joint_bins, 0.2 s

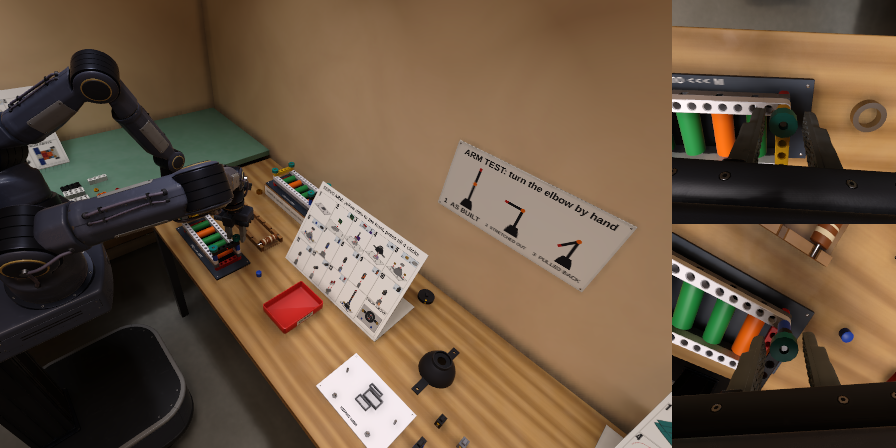R joints 18 68 38 88 -72 59 -161, 519 -124 109, 0 0 -100, 57 -82 0, 34. L joints -39 69 -39 104 42 26 158, 437 100 85, 0 0 -100, 4 100 0, 35. Torso joints 576. Base. Camera 134 -922 930, 55 52 -65, 74 -66 10

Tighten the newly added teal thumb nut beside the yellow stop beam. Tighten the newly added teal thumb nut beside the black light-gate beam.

129 128 128 128 128 128 120 0 126 130 125 128 132 130 133 0 128 128 128 128
